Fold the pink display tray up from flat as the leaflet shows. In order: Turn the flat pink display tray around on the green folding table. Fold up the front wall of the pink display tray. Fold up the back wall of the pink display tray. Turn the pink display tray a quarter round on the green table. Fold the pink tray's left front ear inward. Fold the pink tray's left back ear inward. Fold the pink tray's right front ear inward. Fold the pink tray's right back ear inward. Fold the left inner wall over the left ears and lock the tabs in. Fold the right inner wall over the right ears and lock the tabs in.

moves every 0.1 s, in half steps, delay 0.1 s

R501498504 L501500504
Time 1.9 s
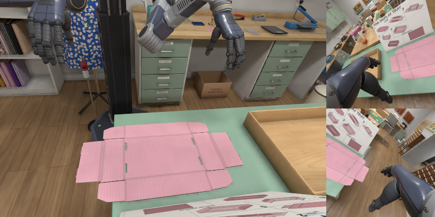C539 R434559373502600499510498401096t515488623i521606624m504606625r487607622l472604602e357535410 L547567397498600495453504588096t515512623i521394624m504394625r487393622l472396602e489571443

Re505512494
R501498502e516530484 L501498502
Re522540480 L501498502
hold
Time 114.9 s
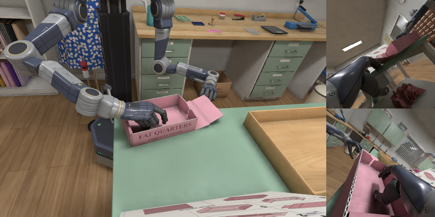C539 R497623373550586508585449513044t516524622i524583626m507583625r490540566l478539559e385581401 L551633422474558422518582555057t515489625i524418625m506418625r490460566l479461560e503631503

Rt498472502 L489420484511528495500
Rt498470501 L483424473514538493500i500499500
Rt498468500 L490450478511528495500
Rt498467499 L496480491i500497500
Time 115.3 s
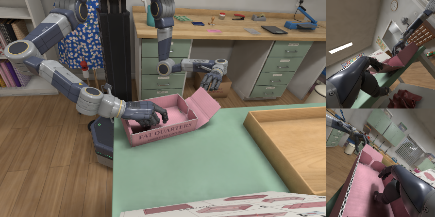C539 R498622373550586508585449513047t516521624i524583626m507583625r490540566l478539559e385581401 L548617419462565434533576556056t515489625i524419625m507417625r490460566l479461560e514627492

Rt498465498 L499496498
Rt498464497 Li500497500
Rt498463496
Rt499463495
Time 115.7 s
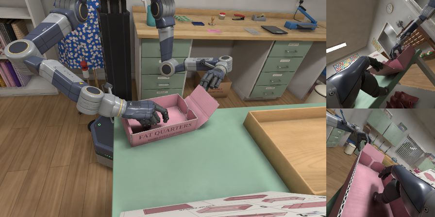C539 R498621374550586508585449513049t515519625i524583626m507583625r490540566l478539559e385581401 L548616419460565436534576556057t515489625i524418625m507417625r490460566l479461560e514627491

Rt499463495 L501500497i500498500
L498500494
Rt500467496 Li500498500
Rt501470496 L498500497500502500500
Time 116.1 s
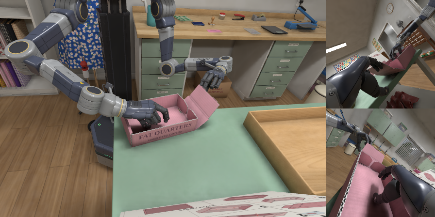C539 R499621374550586508585449513051t515517624i524583626m507583625r490540566l478539559e385581400 L548616418460565435534576556057t515489625i523417625m507417625r490460566l479461560e514627491

Rt501472497
Rt501474498
Rt502476499
Rt502478499 Li501499500
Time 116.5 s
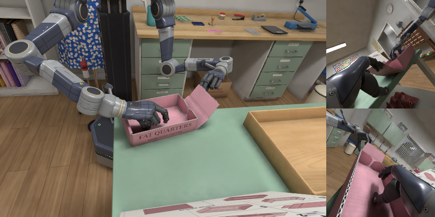C539 R498622373550586508585449513049t516519623i524583626m507583625r490540566l478539559e385581401 L548616418460565436534576555057t515489625i523417626m507417625r490460566l479461560e514627491

Rt502480499
Rt502481500
L496492491502506499500t500494500i500505500m500506500
Rt502480501 L487470460508528494500t500488500i500512500m500512500
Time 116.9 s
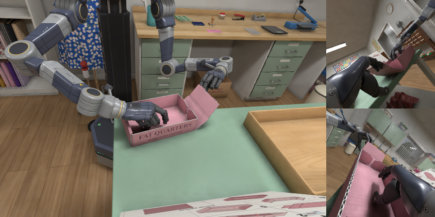C539 R498623373550586508585449513048t516520620i524583626m507583625r490540566l478539559e385581401 L548616418460565436534576555057t515489625i524417626m507417625r490460566l479461560e514627491

L479452434512548489500i500512500m500512500
L472452425513554486500t500489500i500505500m500507500e585430426
L467464428511554485500t500497500i500504500m500505500e585426444
L463474436510550486500t500497500e571424451
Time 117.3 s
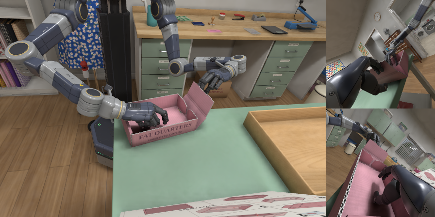C539 R498623373550586508585449513048t517520619i524583626m507583625r490540566l478539559e385582401 L542607405446573458558568545032t515476625i524429626m506431625r490460566l479461560e532613475

L457482445505540487500t500496499i500505500m500502500e542432452
L452486455499520484500t501485496i499508498m500506498r500500498l500500498
L451492468490504478500t500499500i500501500m500499501r500500501l500501500
L457502481487496470500i500498500r500500501
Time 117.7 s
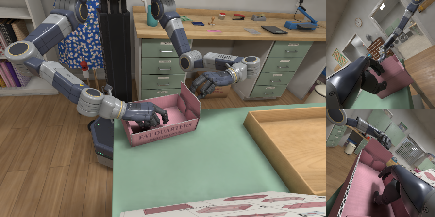C539 R498623373550586508585449513048t517520619i524583626m507583625r490540566l478539559e385582401 L534604395446580474574560531022t515471624i524434625m507435624r490460565l479461559e537604468

L469516490488494462500m500494502r500500501l500500501
L481532496490494458500i500495501
L486546500490492458500i500496501m500499500
L488550501489490459500
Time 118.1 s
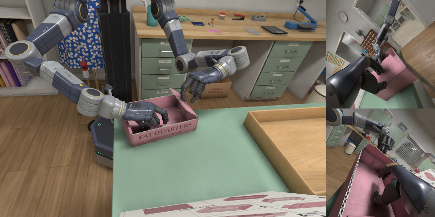C539 R498623373550586508585449513048t516520619i524583626m507583625r490540566l478539559e385582401 L528607392470589465587541529026t515474624i523433625m507432626r490460566l479461560e533608470

L491548501487488460500m500501500
L493544500488488465500i501501500
L494540499493488469500
L497532499500490476500i501503500
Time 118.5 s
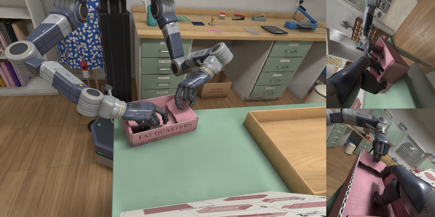C539 R498623373550586508585449513048t516520619i524583626m507583625r490540566l478539559e385582401 L526616392499589455593518533028t515474625i523429626m506432626r490460566l479461560e528616477

L500520500503492483500i500504500
hold
L503506501502498496500i499504500
Rt503480502 Li499504499
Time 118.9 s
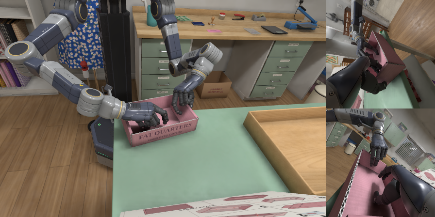C539 R498623373550586508585449513048t516520619i524583626m507583625r490540566l478539559e385582401 L526620391513589456592505538028t515474625i524431626m506433626r490460566l479461560e526618479

hold
Lm500506500
Li500502500
Li500501500m500506500
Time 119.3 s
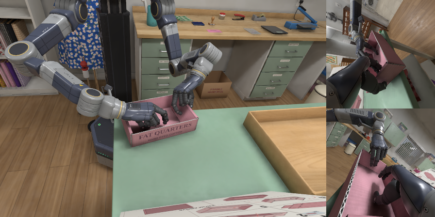C539 R498623373550586508585449513048t517520619i524583626m507583625r490540566l478539559e385582401 L526620391514589456592505538026t515474625i524432626m507435626r490460566l479461560e526618479

Lt501488497i499506498m499505497r500500499l500500499
Rt502480502 Lt503471490i498514495m499513493r500500497l500500498
Lt505458480i497522492m499520489l501500497
Lt505460479r500500497
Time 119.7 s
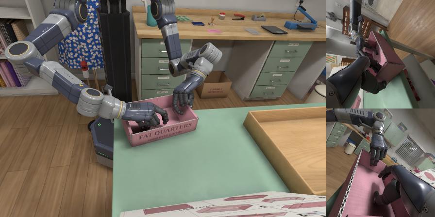C539 R498623373550586508585449513048t517520619i524583626m507583625r490540566l478539559e385582401 L526620391514589456592504538017t515469623i523436624m506439624r490460564l478461558e526618479

Lt504464483i498517495m499517492r500500497l501499497
Lt505461480i498517494m497519491r500500497
Rt501480502 Li498518493m497519490r500500497l500500498
Lt505461479r500500497l500500498
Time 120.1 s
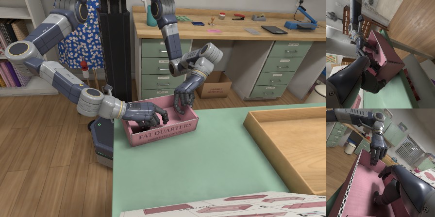C539 R498623373550586508585449513048t517520619i524583626m507583625r490540566l478539559e385582401 L527620392514589456592505538014t515468623i522438624m503441624r490460561l479460555e526618479

L499500498501500502500m504516492l500500498
L503498501495506513500
L506498505488514525500i499513494m503513493r500499498l500499498
L505498507486518532500
